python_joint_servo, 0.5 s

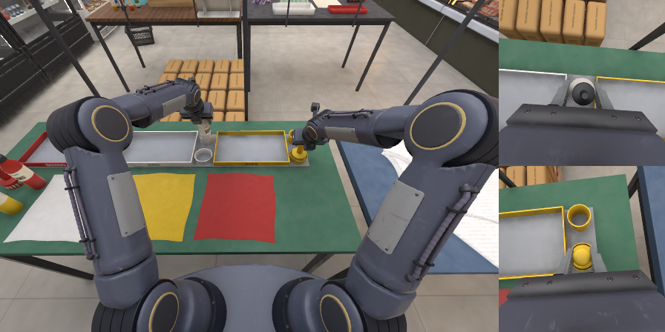R joints -9 32 -7 98 -43 23 34, 596 -205 88, 52 0 -85, 0 -100 0, 31. L joints -5 46 2 68 -34 43 21, 696 189 115, 48 0 -88, 0 -100 0, 45. Torso joints 441. Base. Head 0 52. Camera 49 0 648, 61 0 -79, 0 -100 0
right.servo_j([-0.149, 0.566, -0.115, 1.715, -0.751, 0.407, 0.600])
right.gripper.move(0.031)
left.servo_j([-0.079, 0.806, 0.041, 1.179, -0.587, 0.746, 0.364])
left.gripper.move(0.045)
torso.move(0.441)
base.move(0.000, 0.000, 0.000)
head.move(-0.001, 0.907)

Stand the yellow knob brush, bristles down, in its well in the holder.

right.servo_j([-0.148, 0.565, -0.113, 1.714, -0.749, 0.409, 0.599])
right.gripper.move(0.053)
left.servo_j([-0.079, 0.808, 0.042, 1.174, -0.585, 0.752, 0.361])
left.gripper.move(0.072)
head.move(-0.003, 0.907)
